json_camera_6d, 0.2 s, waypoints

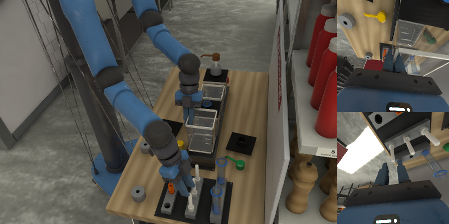R 59 238 902, 39 80 46, 51 -60 62, 26. L 78 40 1088, 2 93 36, 96 9 -28, 7. Base. Camera 920, -10 -75 -65
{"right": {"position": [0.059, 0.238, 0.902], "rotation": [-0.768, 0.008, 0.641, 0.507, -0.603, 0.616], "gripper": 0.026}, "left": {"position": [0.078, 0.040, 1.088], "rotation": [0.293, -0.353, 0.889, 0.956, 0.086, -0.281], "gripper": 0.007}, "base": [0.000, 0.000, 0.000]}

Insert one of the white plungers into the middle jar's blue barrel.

{"right": {"position": [0.060, 0.239, 0.903], "rotation": [-0.768, 0.009, 0.640, 0.507, -0.602, 0.617], "gripper": 0.026}, "left": {"position": [0.077, 0.047, 1.096], "rotation": [0.294, -0.351, 0.889, 0.955, 0.083, -0.283], "gripper": 0.000}, "base": [0.000, 0.000, 0.000]}
